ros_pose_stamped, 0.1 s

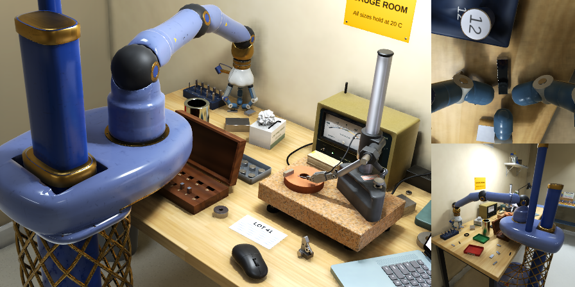R 663 195 8, 0 0 -100, 95 -33 0, 19, tips 0 -18 133, 15 9 132, -15 9 133. Base. Camera -809 -1091 942, 64 60 -48, 70 -71 3
pose: {position: {x: 0.6632, y: 0.1954, z: 0.0083}, orientation: {x: -0.815, y: -0.580, z: -0.001, w: 0.002}}
gripper: {position: 0.0194}
thumb: {thumb_x: 0.0000, thumb_y: -0.0178, thumb_z: 0.1328}
index: {index_x: 0.0152, index_y: 0.0089, index_z: 0.1325}
middle: {middle_x: -0.0152, middle_y: 0.0091, middle_z: 0.1329}
base: {forward: 0.0000, left: 0.0000, turn_left: 0.000}

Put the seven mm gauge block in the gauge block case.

pose: {position: {x: 0.6643, y: 0.1957, z: -0.0010}, orientation: {x: -0.814, y: -0.580, z: -0.002, w: 0.002}}
gripper: {position: 0.0191}
thumb: {thumb_x: 0.0000, thumb_y: -0.0172, thumb_z: 0.1331}
index: {index_x: 0.0154, index_y: 0.0085, index_z: 0.1330}
middle: {middle_x: -0.0154, middle_y: 0.0093, middle_z: 0.1330}
